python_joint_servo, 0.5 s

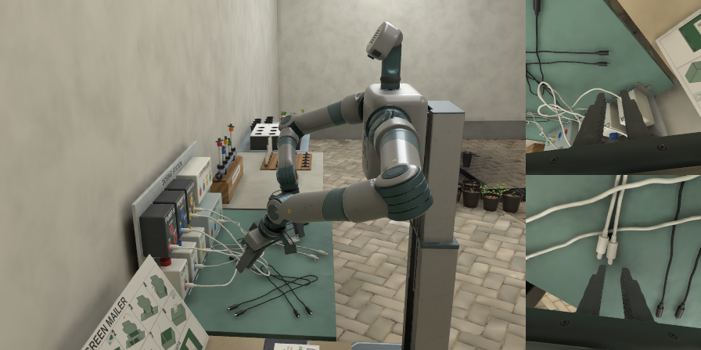R joints 68 38 -111 123 66 -78 -119, 360 -188 28, -18 -10 -98, 50 -86 0, 25. L joints 40 89 -64 126 70 -36 7, 495 404 195, 47 -33 -82, 58 82 0, 25. Torso joints 826. Base. Camera 288 1671 887, 11 -94 -31, -99 -11 -3
right.servo_j([1.192, 0.667, -1.934, 2.150, 1.156, -1.363, -2.083])
right.gripper.move(0.025)
left.servo_j([0.700, 1.549, -1.112, 2.202, 1.229, -0.637, 0.121])
left.gripper.move(0.025)
torso.move(0.826)
base.move(0.000, 0.000, 0.000)

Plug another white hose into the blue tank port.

right.servo_j([1.173, 0.655, -1.940, 2.112, 1.141, -1.345, -2.098])
left.servo_j([0.700, 1.548, -1.112, 2.201, 1.230, -0.637, 0.120])
